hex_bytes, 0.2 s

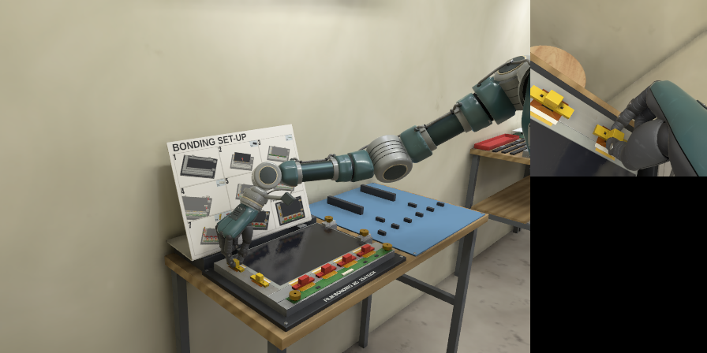R -67 517 951, -1 100 -1, -76 -1 -65, 0, tips 15 37 123, 16 58 124, 7 45 63, -10 43 56, -22 42 51. Base. Camera 565, 0 30 95, 100 -1 0

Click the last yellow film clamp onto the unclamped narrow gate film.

7FA7F885F8057E8802FFF80C8107F28007FC7F2800800800800800800800800800800800800
